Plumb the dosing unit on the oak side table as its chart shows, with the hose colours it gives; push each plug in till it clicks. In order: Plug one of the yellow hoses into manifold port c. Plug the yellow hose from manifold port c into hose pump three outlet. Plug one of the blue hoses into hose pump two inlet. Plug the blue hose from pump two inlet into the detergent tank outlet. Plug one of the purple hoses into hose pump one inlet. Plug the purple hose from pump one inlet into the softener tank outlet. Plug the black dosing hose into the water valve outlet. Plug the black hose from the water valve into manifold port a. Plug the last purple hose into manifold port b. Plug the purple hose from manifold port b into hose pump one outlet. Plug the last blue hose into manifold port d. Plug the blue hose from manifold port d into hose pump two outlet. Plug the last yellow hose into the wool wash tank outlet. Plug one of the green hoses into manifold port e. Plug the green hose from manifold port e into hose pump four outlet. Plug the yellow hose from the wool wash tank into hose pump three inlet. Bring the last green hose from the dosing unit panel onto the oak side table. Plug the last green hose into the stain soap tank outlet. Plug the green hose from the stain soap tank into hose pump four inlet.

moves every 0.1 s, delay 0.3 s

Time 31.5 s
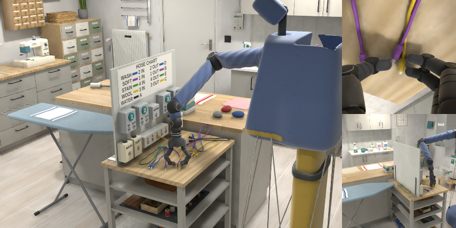C518 R503772840503599486600498505026t500475658i515524660m485523660e568629913

hold
hold
hold
R504501498t500505500i500496500m500495499
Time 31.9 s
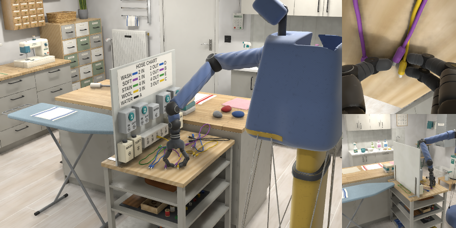C518 R501774840502599486600498505026t500475658i515524660m485524660e567630912

R506502497m500495499
Ri500496501m500495500
R502501498t500498500i500497502m500495500
Ri500497502m500501500
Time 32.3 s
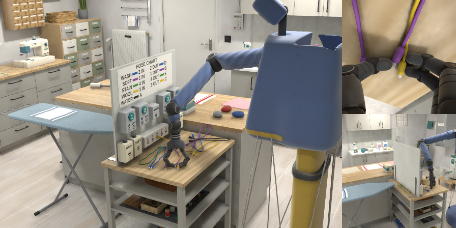C518 R502775840502599486600498505022t500477658i515521659m485522660e567630912

Ri500497502
Ri500497501
Ri500496501
R500501499500500500500
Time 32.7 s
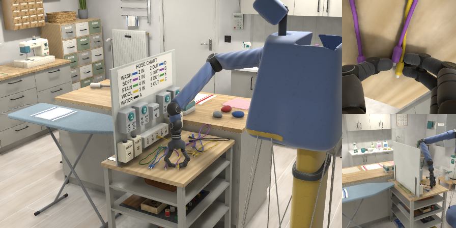C518 R503775840502599486600498505019t500476658i515517659m485519660e568630912

Ri500497501
Ri500497501
Ri500496501
hold
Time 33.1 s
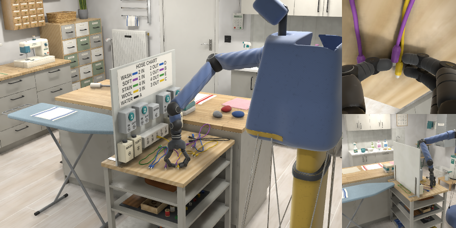C518 R503775840502599486600498505019t500476658i515514659m485520660e568630912

hold
R499501498i500496501
hold
Ri500496501
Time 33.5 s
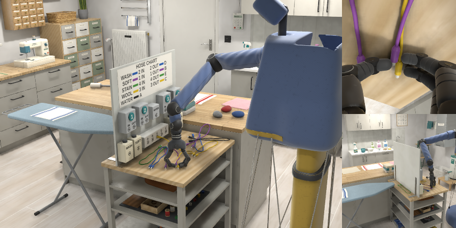C518 R503775840502599487600498505019t500475658i515513659m485520660e568630912

Rt500502500i500501501
Rt500508498i500497499m500496499
Rt500512495i500493497m500492497
Rt500515493i500490495m500489495
